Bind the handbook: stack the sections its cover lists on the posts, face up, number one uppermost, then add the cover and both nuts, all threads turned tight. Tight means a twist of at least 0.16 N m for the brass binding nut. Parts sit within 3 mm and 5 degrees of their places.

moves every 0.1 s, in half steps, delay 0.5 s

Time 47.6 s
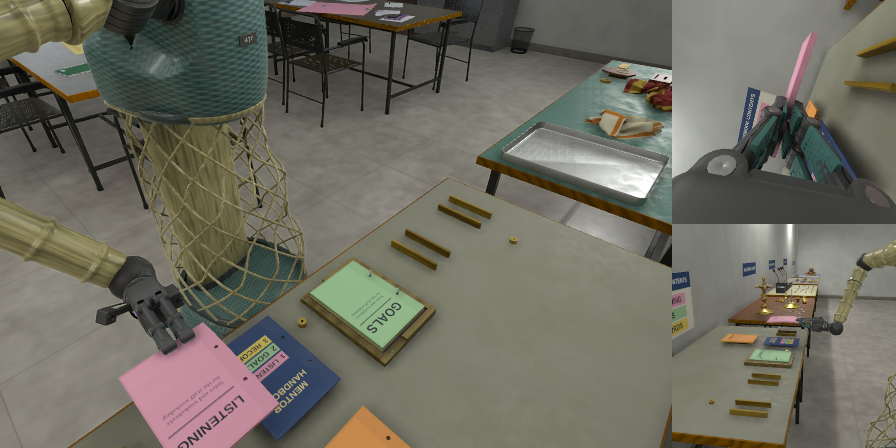C537 R440631350564486425510599491006e328550374

R580502575498500498500
R580500575498498498500
R580500575
R578502575498498500500e572570509
R578502575e573572513
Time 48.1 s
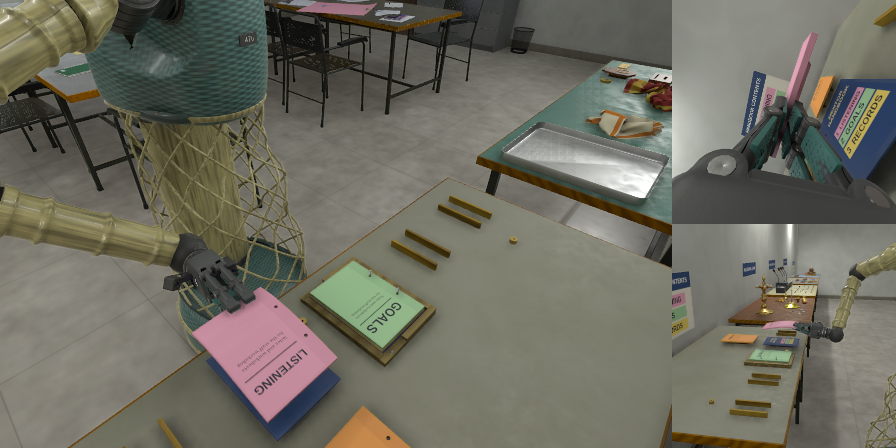C537 R459632368565485425511599489006e340562372

R577502572498500500500e576568515
R575502570e578562518
R564512562e570556520
R554518552e559548521
R540526539
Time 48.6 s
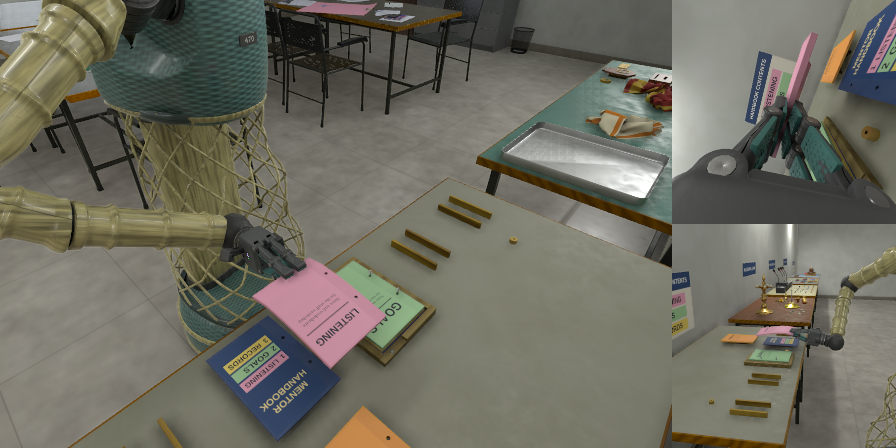C537 R480632388565483426513599488006e358581373

R529530530
R519526518
R512516512
hold
hold
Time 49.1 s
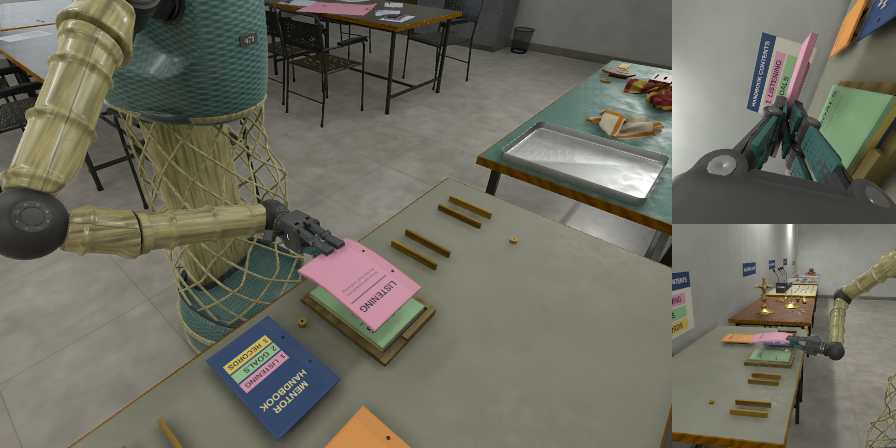C537 R498635405564482425513598488006e377597378

hold
R500500500
hold
hold
R500498502
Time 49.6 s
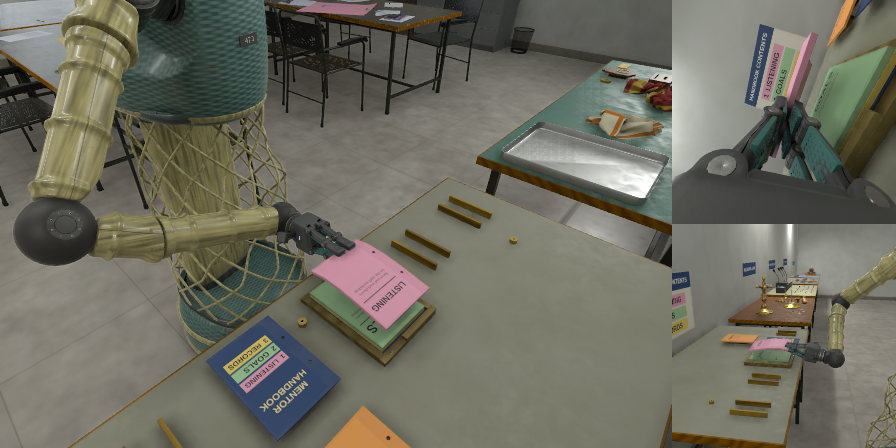C537 R503640410564483426513598488006e383602381

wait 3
R500510498
R498520498
R498528498
R496530497
R496524497e496512510
R498516500
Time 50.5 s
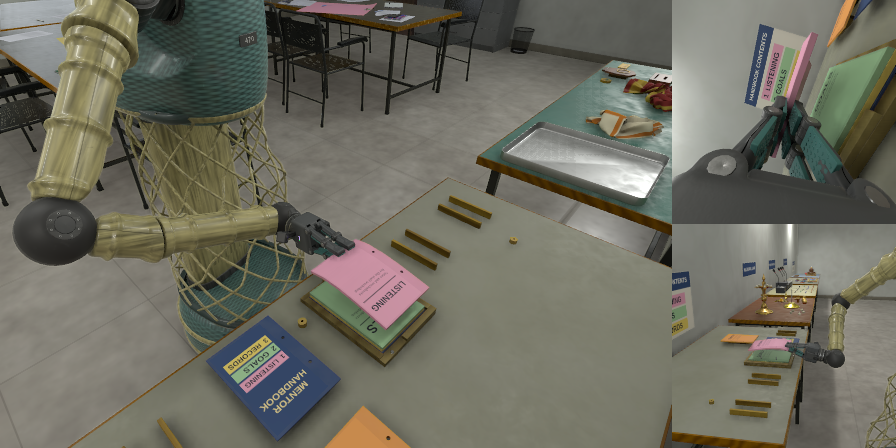C537 R503640410565483426513598488006e383602380

hold
hold
hold
R500498500500500498500
R500500500
